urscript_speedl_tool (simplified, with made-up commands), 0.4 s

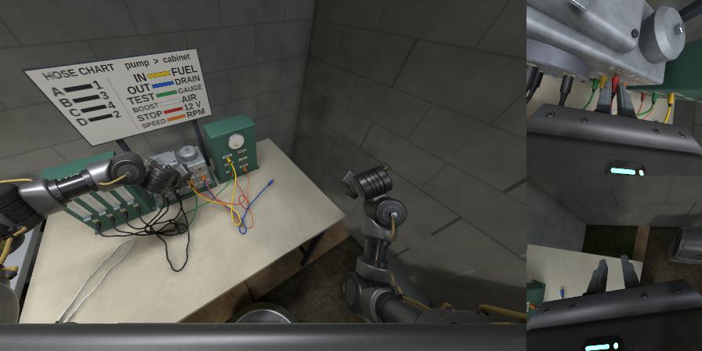R 338 530 418, 23 79 57, 77 21 -60, 25. L -323 557 491, -1 74 67, 79 -41 46, 11. Base. Head 0 48. Camera 717, 0 74 67, 100 0 0

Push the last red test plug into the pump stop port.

right: speedl(in_tool([0.000, 0.000, 0.000, 0.00, 0.00, 0.00]), a=5)
right: rq_move(196)
left: speedl(in_tool([0.006, 0.000, 0.002, 0.00, 0.00, 0.00]), a=5)
left: rq_move(254)
set_base([0.000, 0.000, 0.000])
set_head([0.00, 0.00])
